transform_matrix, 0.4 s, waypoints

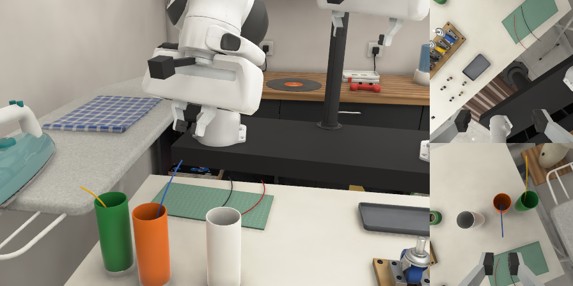R 720 -212 1032, 42 -13 -90, -30 -96 0, 20. L 483 34 1147, 1 -8 -100, -60 -80 6, 80. Camera 1249 -11 1233, -89 -27 -38, -29 96 -1
right matrix: 0.860 -0.295 0.416 0.720 -0.267 -0.955 -0.127 -0.212 0.435 -0.002 -0.901 1.032; gripper: 0.020
left matrix: 0.799 -0.601 0.012 0.483 -0.598 -0.797 -0.085 0.034 0.060 0.061 -0.996 1.147; gripper: 0.080

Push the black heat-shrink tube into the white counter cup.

right matrix: 0.721 -0.295 0.627 0.585 -0.223 -0.955 -0.193 -0.215 0.656 -0.001 -0.755 0.996
left matrix: 0.799 -0.601 0.013 0.483 -0.598 -0.797 -0.085 0.034 0.061 0.060 -0.996 1.147
